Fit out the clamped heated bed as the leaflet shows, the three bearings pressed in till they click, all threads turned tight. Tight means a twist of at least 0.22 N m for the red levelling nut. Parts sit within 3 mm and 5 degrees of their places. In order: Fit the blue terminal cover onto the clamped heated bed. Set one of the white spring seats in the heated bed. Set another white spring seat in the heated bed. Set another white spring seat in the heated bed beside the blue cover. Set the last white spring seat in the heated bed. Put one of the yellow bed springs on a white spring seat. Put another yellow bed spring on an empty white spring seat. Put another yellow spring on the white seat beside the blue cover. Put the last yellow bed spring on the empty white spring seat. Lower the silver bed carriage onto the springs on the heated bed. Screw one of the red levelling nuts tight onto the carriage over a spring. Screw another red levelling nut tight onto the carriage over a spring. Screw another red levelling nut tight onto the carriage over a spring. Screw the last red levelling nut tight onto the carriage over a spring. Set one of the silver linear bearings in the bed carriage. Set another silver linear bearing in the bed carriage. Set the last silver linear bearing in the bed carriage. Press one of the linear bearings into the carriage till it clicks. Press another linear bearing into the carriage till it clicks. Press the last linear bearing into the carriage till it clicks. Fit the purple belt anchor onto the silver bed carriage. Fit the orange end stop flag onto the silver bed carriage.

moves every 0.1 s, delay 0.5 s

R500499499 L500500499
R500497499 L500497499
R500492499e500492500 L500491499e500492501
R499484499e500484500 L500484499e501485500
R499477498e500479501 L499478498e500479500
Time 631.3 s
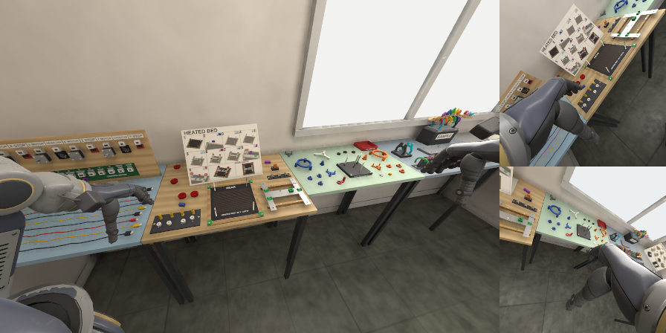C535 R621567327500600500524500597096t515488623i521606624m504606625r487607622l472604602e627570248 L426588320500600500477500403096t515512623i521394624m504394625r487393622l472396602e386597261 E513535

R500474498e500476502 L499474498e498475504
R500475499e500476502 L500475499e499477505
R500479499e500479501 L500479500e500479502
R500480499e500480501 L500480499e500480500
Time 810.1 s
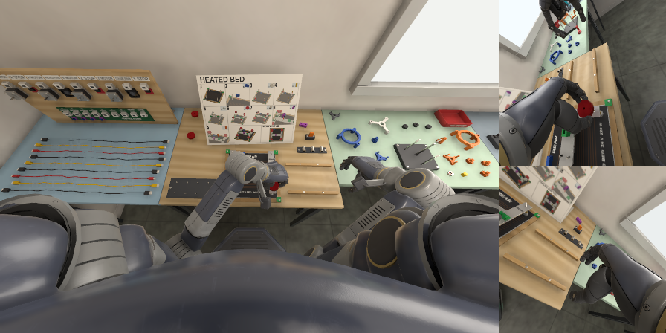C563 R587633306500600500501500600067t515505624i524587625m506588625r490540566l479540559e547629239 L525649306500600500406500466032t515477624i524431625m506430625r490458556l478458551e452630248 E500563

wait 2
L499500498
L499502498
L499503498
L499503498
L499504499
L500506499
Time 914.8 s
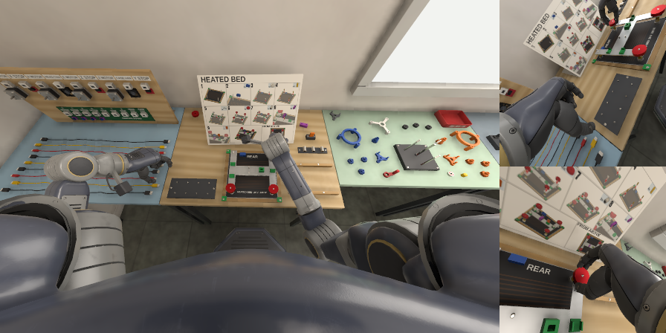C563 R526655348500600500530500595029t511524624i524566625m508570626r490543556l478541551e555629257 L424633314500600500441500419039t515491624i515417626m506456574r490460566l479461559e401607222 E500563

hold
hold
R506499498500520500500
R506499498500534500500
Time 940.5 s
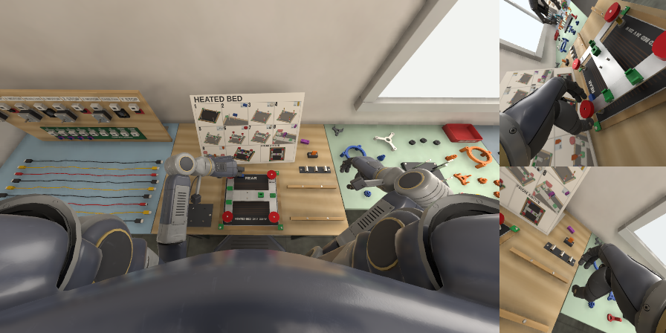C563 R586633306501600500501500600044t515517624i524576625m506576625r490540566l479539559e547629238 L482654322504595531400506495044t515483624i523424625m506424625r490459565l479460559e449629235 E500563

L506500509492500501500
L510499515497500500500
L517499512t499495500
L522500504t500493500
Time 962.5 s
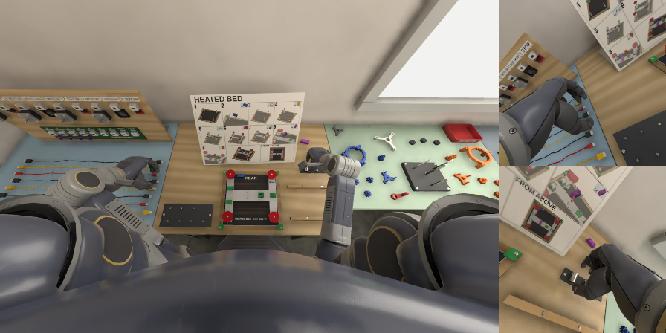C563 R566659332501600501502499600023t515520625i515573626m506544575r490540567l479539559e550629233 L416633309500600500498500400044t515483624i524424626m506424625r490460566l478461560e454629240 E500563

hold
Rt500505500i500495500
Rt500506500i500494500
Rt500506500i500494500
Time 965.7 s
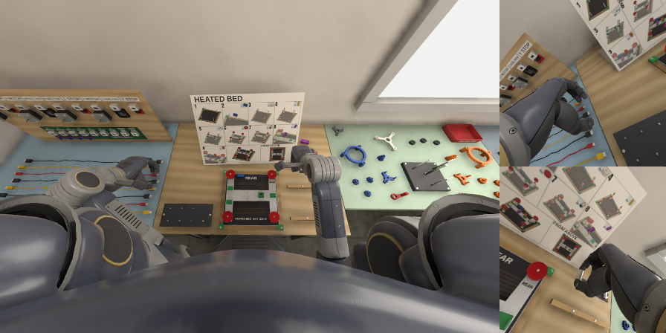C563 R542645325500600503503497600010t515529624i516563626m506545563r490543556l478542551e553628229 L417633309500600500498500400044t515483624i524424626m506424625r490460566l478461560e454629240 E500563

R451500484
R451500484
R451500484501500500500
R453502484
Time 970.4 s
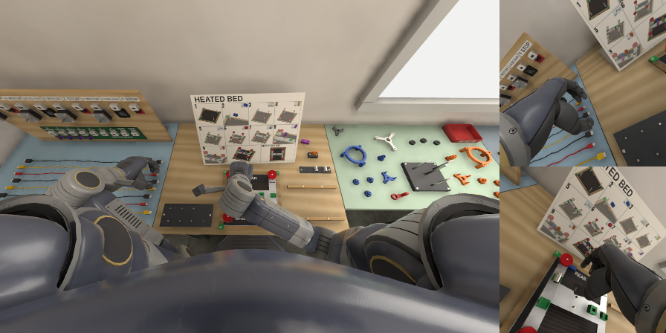C563 R493643310500600506502494600024t515520624i515574626m507544574r490540566l479539559e556630250 L417633309500600500498500400044t515483624i524424626m506424625r490460566l478461560e455629240 E500563

R552507513499501499500
R552507513
R551507514499500500500
R551507514
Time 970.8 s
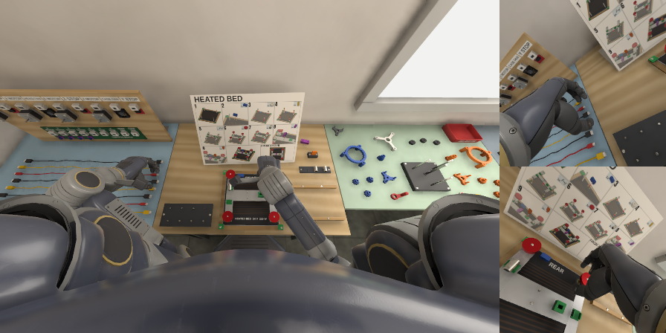C563 R516645316500600504502496600024t515520624i515574626m507544574r490540566l479539559e558628230 L417633309500600500498500400044t515483624i524424626m506424625r490460566l478461560e454629241 E500563

R551507514
R551507513499500499500
R550508512
R545509512499500500500
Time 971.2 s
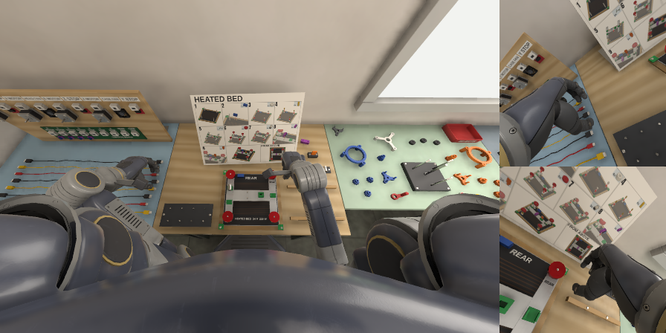C563 R539648322500600503503497600024t515520624i515574626m507544574r490540566l479539559e554627224 L417633309500600500498500400044t515483624i524424626m506424625r490460566l478461560e454629240 E500563

R531510508
R516510503
R505510500
R500508499
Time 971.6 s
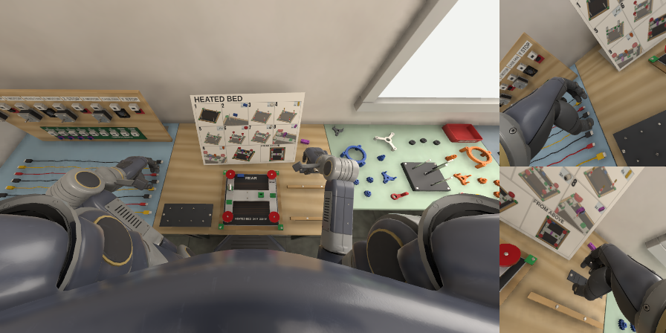C563 R562652329500600501503499600024t515520624i515574626m507544574r490540566l479539559e551628231 L417633309500600500498500400044t515483624i524424626m506424625r490460566l478461560e454629240 E500563

R499505499
hold
hold
hold
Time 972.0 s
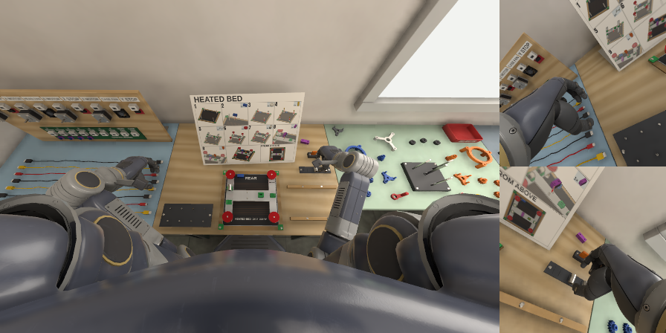C563 R576656332500600500503500600024t515520624i515574626m507544574r490540566l479539559e550629238 L416633309500600500498500400044t515483624i524424626m506424625r490460566l478461560e454629240 E500563

hold
R500499499
R500500499
R500507499
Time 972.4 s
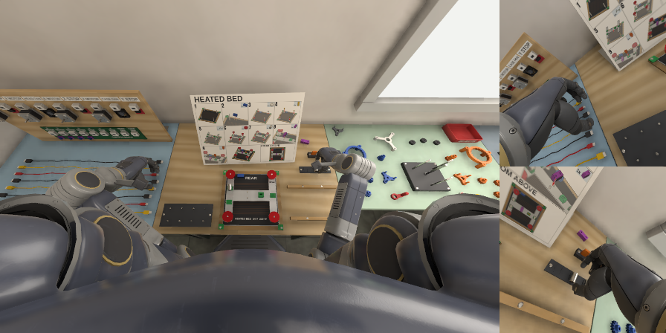C563 R576659332500600500503500600024t515520624i515574626m507544574r490540566l479539559e550629238 L417633309500600500498500400044t515483624i524424626m506424625r490460566l478461560e454629240 E500563

R500514498
R500515498
R500513499
R500507499
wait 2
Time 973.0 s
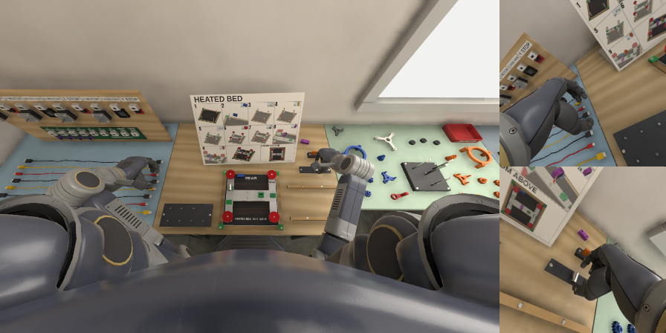C563 R576661332500600500503500600024t515520624i515574626m507544574r490540566l479539559e550629237 L417633309500600500498500400044t515483624i524424626m506424625r490460566l478461560e454629240 E500563

Rt500504500i500495500
Rt500505500i500494500
Rt500505500i500493500
Rt500504500i500493500
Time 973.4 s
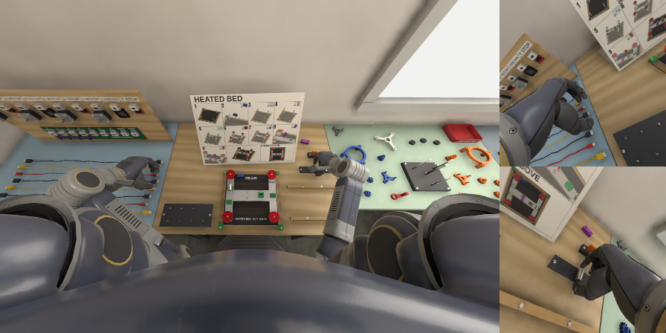C563 R576666332500600500503500600024t515520624i515574626m507544574r490540566l479539559e550629236 L417633309500600500498500400044t515483624i524424626m506424625r490460566l478461560e454629240 E500563

Rt500504500i500493500
Rt500504500i500493500
Rt500501500i500497499
R500500499t500504499i501494498
Rt500509498i501490497m500500497r500500498l500501498
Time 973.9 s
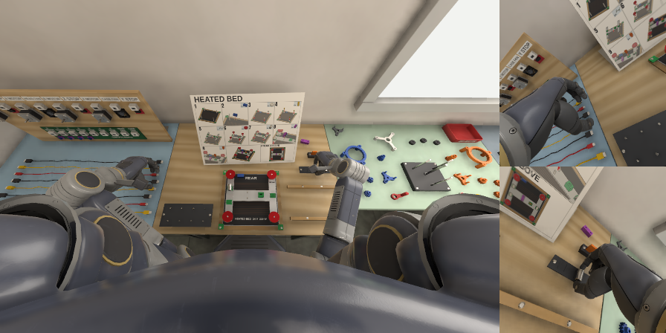C563 R576666332500600500503500600015t515525624i515567626m507544574r490540566l479539559e550629236 L417633309500600500498500400044t515483624i524424626m506424625r490460566l478461560e454629240 E500563

Rt501512496i502488496r500500497l501500497
Rt501512497m500500497l501501497
Rt501513497i502488496m500500497r500500497l501501498
Rm500500497r500500497l501500498
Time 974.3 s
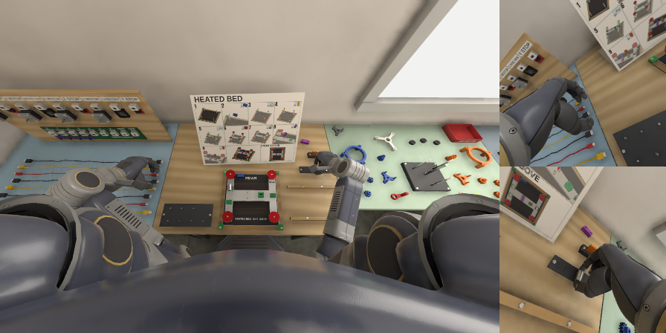C563 R576666332500600500503500600012t515527625i515563626m507544574r490540566l479539559e550629236 L417633309500600500498500400044t515483624i524424626m506424625r490460566l478461560e454629240 E500563

Rt501512497m500500497l500500498
Rm500500497r500500497l500500498
R500499500
R500494500m500500497r500501497l500501498
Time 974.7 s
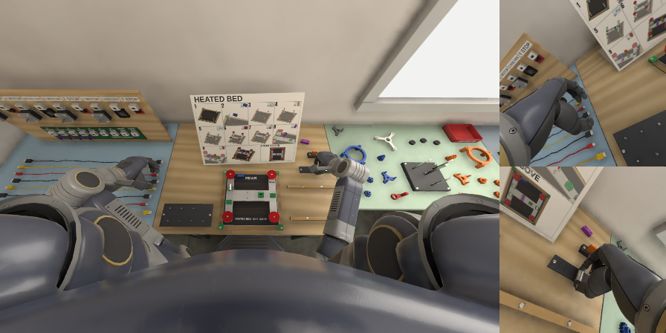C563 R576666332500600500503500600010t515527624i516561625m507544571r490540563l479540556e550629235 L417633309500600500498500400044t515483624i524424626m506424625r490460566l478461560e454629240 E500563

R499487499
R494476496m500500497l500501498
R485469492m500501498r499501499
R471473486501499500500
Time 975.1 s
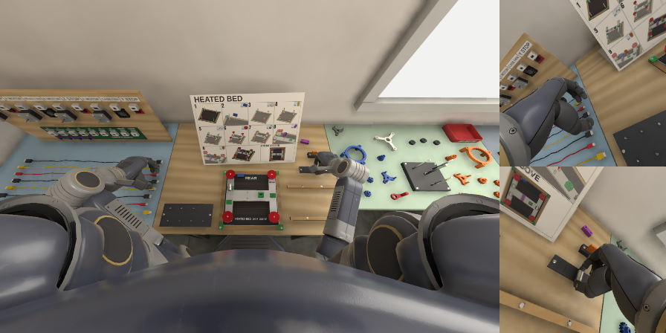C563 R576666332500600500503500600010t515527624i516561625m507544567r490540559l479540554e550629235 L417633309500600500498500400044t515483624i524424626m506424625r490460566l478461560e454629240 E500563

R458481481
R451489479m500500499r500501499
R450494479
R450496478501500500500
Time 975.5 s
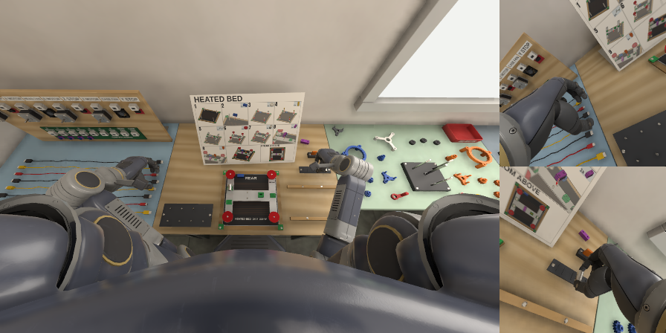C563 R574658331500600501503499600010t515527624i516561625m507544564r490541557l478541552e550629236 L416633309500600500498500400044t515483624i524424626m506424625r490460566l478461560e454629240 E500563

R450497478
R450497479
R450496479e508498494
R450496478e508500501
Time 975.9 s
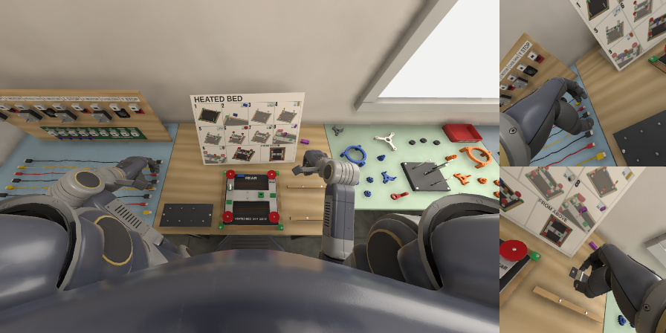C563 R556651324500600501502499600011t515527624i516561625m507545563r490542556l478541551e551627226 L417633309500600500498500400044t515483624i524424626m506424625r490460566l478461560e454629240 E500563

R451496478501500500500e510504510
R450496479e509507520
R450496479500500501500e505510532
R450496478
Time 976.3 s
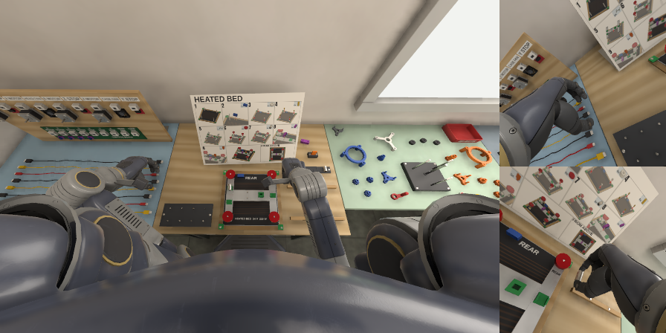C563 R533649315501600502502497600011t515527624i516561625m507545562r490542556l478541551e555624217 L417633309500600500498500400044t515483624i524424626m506424625r490460566l478461560e454629241 E500563

R450497478
R451498479
R455500480500500500500
R469503486
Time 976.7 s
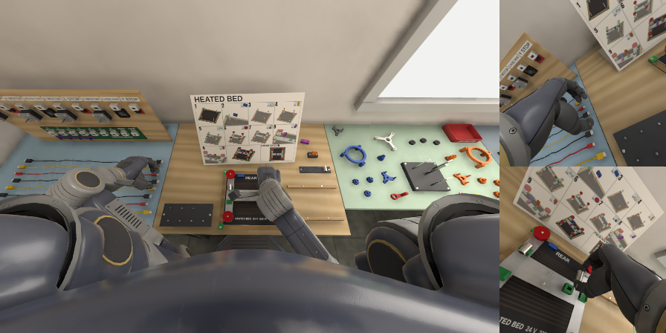C563 R511648306501600504502496600011t515527624i516561625m507545562r490542556l478541551e559626221 L417633309500600500498500400044t515483624i524424626m506424625r490460566l478461560e454630241 E500563

R483506492
R494508496
R499508498
R501505499500500501500
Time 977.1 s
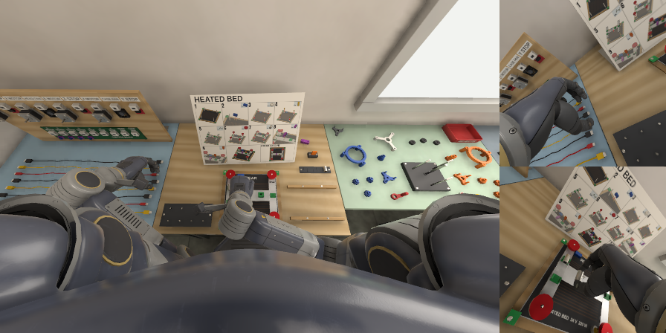C563 R489647297501600504502496600011t515527624i516561625m507545562r490542556l478541551e558630246 L417633309500600500498500400044t515483624i524424626m506424625r490460566l478461560e454629240 E500563

hold
hold
hold
hold
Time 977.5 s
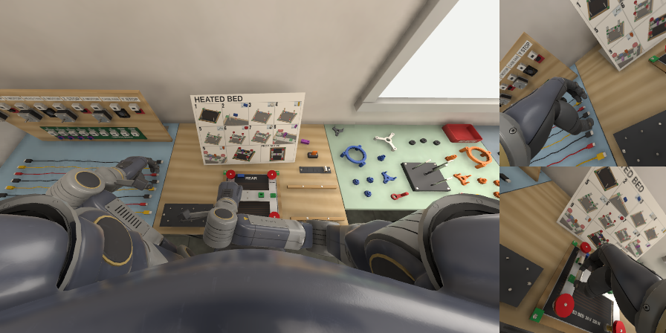C563 R482650294501600504502496600011t515527624i516561625m507545562r490542556l478541551e554629259 L417633309500600500498500400044t515483624i524424626m506424625r490460566l478461560e455629240 E500563

R501500499501499500500
R501500498
R500500498
R500502499
R501504499
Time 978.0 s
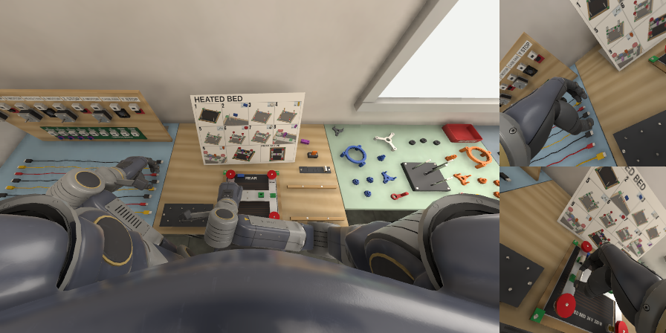C563 R482650294500600504502496600011t515527624i516561625m507545562r490542556l478541551e554629258 L417633309500600500498500400044t515483624i524424626m506424625r490460566l478461560e455629240 E500563

R501505499
R501507499
R501508499t501510498i501492498
Rt500503499i500497499
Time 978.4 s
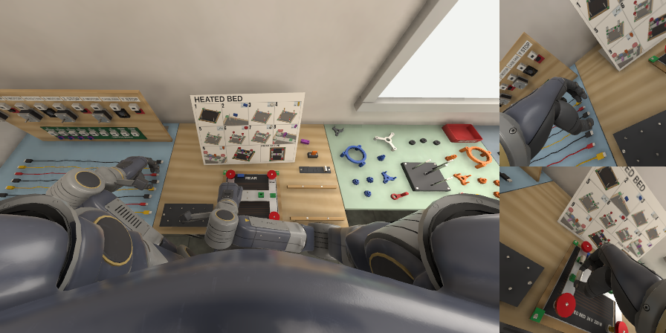C563 R482651294500600505501495600011t515527624i516561625m507545562r490542556l478541551e554629257 L417633309500600500498500400044t515483624i524424626m506424625r490460566l478461560e454629240 E500563

R500501499t500499500i500501500
Rt500498500i500502500
Rt500497500i500503500
Rt500496500i500504500
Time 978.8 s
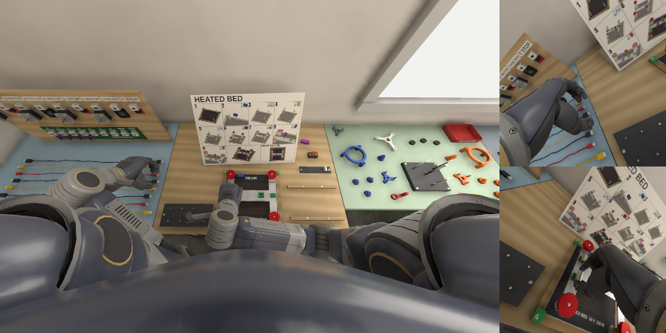C563 R482653294500600505501495600011t515527624i516561625m507545562r490542556l478541551e555629255 L417633309500600500498500400044t515483624i524424626m506424625r490460566l478461560e455629240 E500563

Rt500493500i500509500m500499505r500500503l500500503
Rt500496500m500499506r500499504l500499503
Rm499500507r500498507l501498506
Rm499500506r500500504
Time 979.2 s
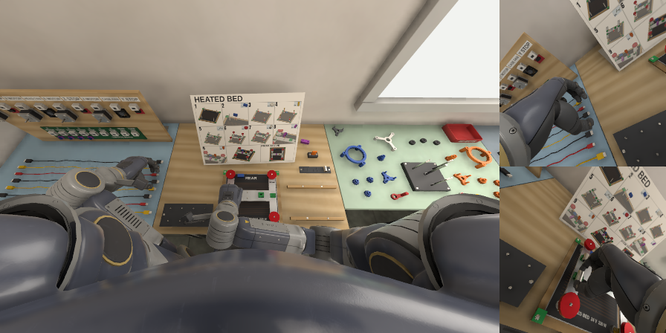C563 R482655294500600505501495600013t515526624i515563626m507545562r490542556l478541551e555629255 L417633309500600500498500400044t515483624i524424626m506424625r490460566l478461560e454629240 E500563

Rm500500505r500500503l500500503
Rm500499503r500500502l500500502
Rm500500502
Rr500500502
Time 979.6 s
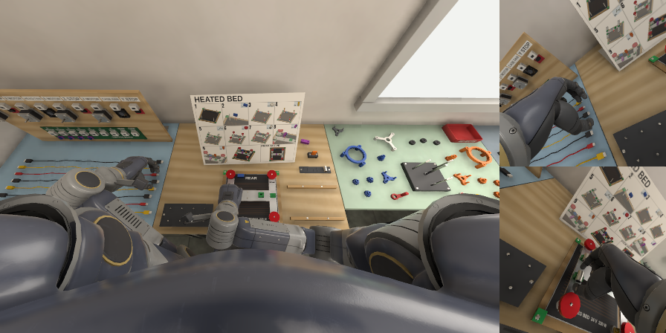C563 R482655294500600505501495600023t515520624i515572626m507544566r490542559l478541553e555629255 L417633309500600500498500400044t515483624i524424626m506424625r490460566l478461560e455629240 E500563

Rr500499501l500500501
R501499499r500499501
R501494499
R503488499
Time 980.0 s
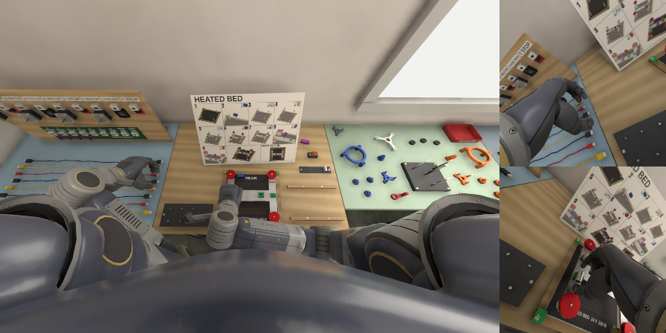C563 R482655294500600505501495600024t515520624i515573626m506543573r490541564l478539559e555629255 L417633309500600500498500400044t515483624i524424626m506424625r490460566l478461560e455629240 E500563

R510484503l501500500
R520484507
R534490512
R545497516499500500500
R550501517
R551502518
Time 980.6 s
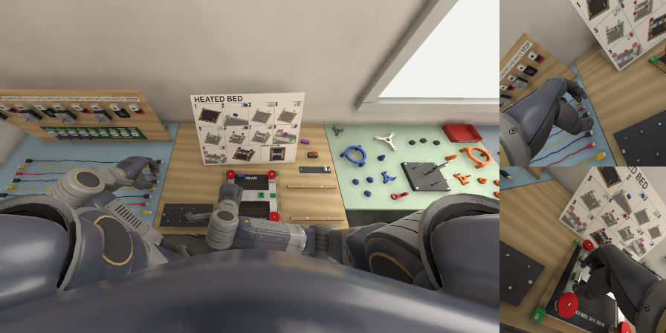C563 R482652294500600505501495600024t515520624i515573626m506544574r490540566l478539559e555629255 L417633309500600500498500400044t515483624i524424626m506424625r490460566l478461560e455629240 E500563

R551503518
R550504518
R549504519500500500500
R550503519
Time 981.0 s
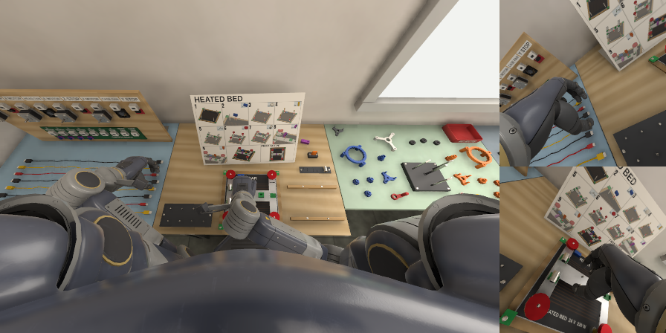C563 R496648299500600504501496600024t515520624i515573626m506544574r490540566l479539559e559629236 L417633309500600500498500400044t515483624i524424626m506424625r490460566l478461560e454629240 E500563

R550503518500500499500
R549503518499500499500
R549503518
R550503518
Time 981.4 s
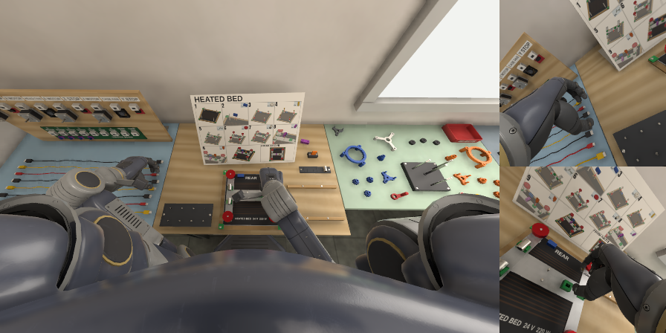C563 R518649307500600504501496600024t515520624i515573626m506544574r490540566l479539559e558623216 L417633309500600500498500400044t515483624i524424626m506424625r490460566l478461560e454629241 E500563

R550503518
R549503518499501500500
R549503518
R549503518
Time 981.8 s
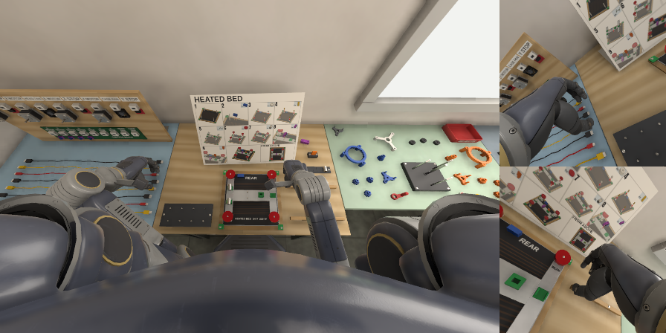C563 R540651315500600502501498600024t515520624i515573626m506544574r490540566l479539559e553623215 L417633309500600500498500400044t515483624i524424626m506424625r490460566l478461560e454629241 E500563

R547505517
R543506515
R529508510
R514509504500500499500
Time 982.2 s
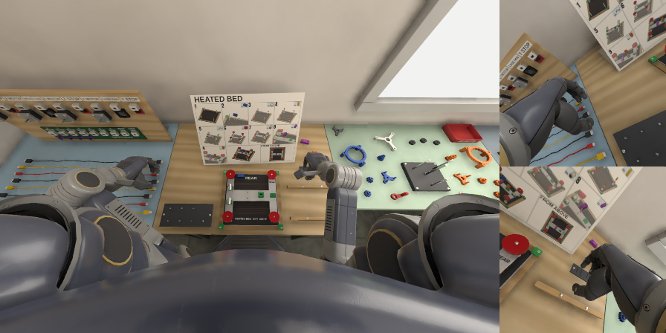C563 R562652323500600501502499600024t515520624i515573626m506544574r490540566l479539559e550627225 L417633309500600500498500400044t515483624i524424626m506424625r490460566l478461560e454629240 E500563

R505509501
R501507499
R500504499
R500501499500500500500
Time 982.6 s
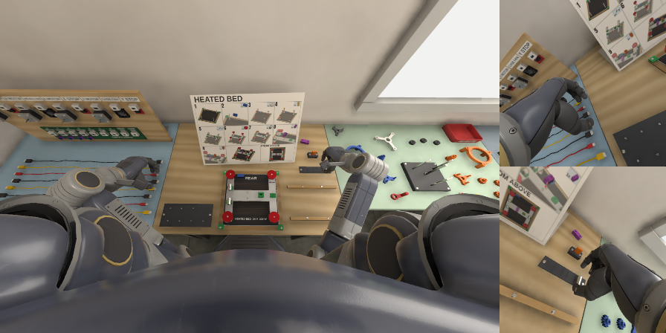C563 R583654331500600501502499600024t515520624i515573626m506544574r490540566l479539559e551630241 L416633309500600500498500400044t515483624i524424626m506424625r490460566l478461560e454629240 E500563

hold
hold
hold
hold
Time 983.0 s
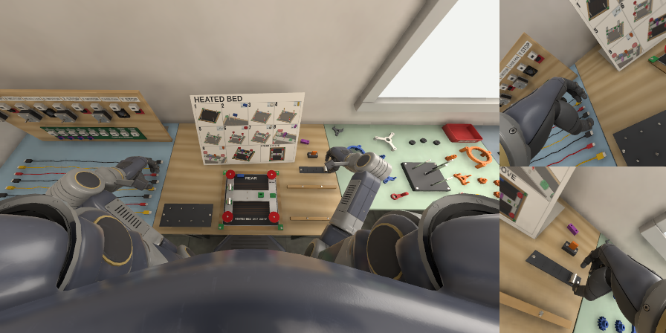C563 R587658332500600501502499600024t515520624i515573626m506544574r490540566l479539559e551630243 L416633309500600500498500400044t515483624i524424626m506424625r490460566l478461560e454629240 E500563

hold
R499499500
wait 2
R500500499
hold
R500501499
R500507498
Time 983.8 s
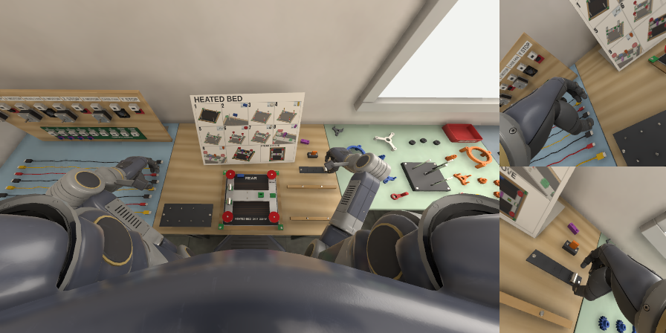C563 R587659332500600500502500600024t515520624i515573626m506544574r490540566l479539559e551630243 L416633309500600500498500400044t515483624i524424626m506424625r490460566l478461560e454629240 E500563

R500514497
R501516498
R500513498
R500507499
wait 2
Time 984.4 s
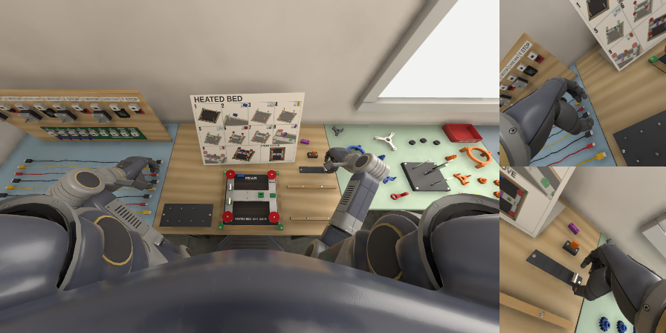C563 R587660332500600500502500600024t515520624i515573626m506544574r490540566l479539559e551630242 L416633309500600500498500400044t515483624i524424626m506424625r490460566l478461560e454629240 E500563

Rt500504500i500495500
Rt500505500i500494500
Rt500505500i500494500
Rt500504500i500494500
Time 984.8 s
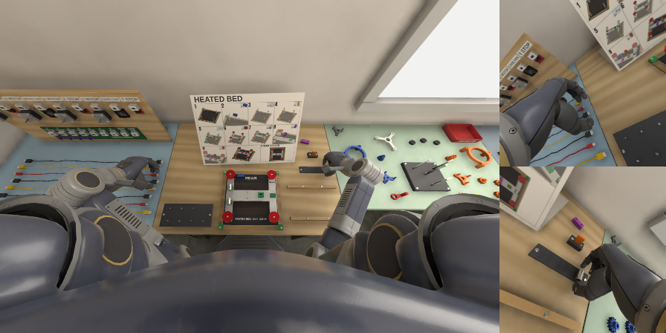C563 R587666332500600500502500600024t515520624i515573626m506544574r490540566l479539559e550630241 L416633309500600500498500400044t515483624i524424626m506424625r490460566l478461560e454629240 E500563

Rt500504500i500494500
Rt500504500i500494500
Rt500504500i500494500
Rt500502500i500496499
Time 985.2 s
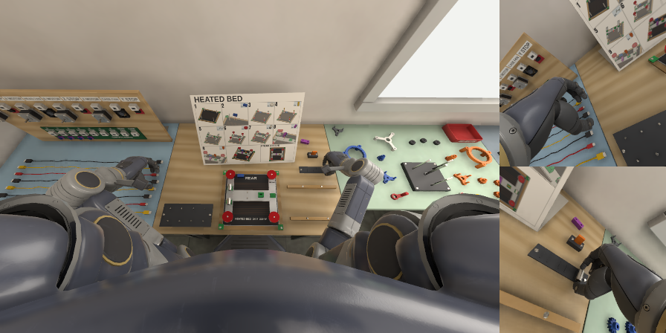C563 R587666332500600500502500600018t515524624i515569626m506544574r490540566l479539559e550630241 L416633309500600500498500400044t515483624i524424626m506424625r490460566l478461560e454629240 E500563

Rt500506498i501492497m500500499r500500499l500500499
Rt501511497i502488496m500500497r500500497l500500497
Rt501512496
Rt501513497i502489497m500500497r500500497l501500497
